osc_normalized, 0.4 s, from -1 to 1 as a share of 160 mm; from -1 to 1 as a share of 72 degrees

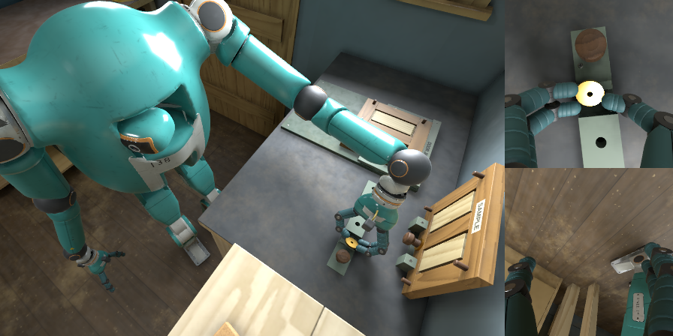R -34 -403 358, 23 4 -97, -78 61 -16, 126, tips 0 -75 146, 12 74 147, -12 74 147. L 594 171 861, 7 -44 -90, -100 0 -8, 23, tips 0 22 130, 12 -19 131, -12 -16 130. Base. Camera 540 -124 1461, -39 39 -83, 72 70 -1

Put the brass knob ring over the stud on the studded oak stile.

[0.000, 0.000, 0.000, 0.000, 0.000, 0.000, -1.00, 0.000, 0.000, 0.000, 0.000, 0.000, 0.000, 0.000, 0.000, 0.000, -0.019, 0.032, 0.188, 0.003, 0.004, 0.010, 0.87, 0.000, 0.000, 0.000, 0.000, 0.000, 0.000, 0.000, 0.000, 0.000, 0.000, 0.000, 0.000]
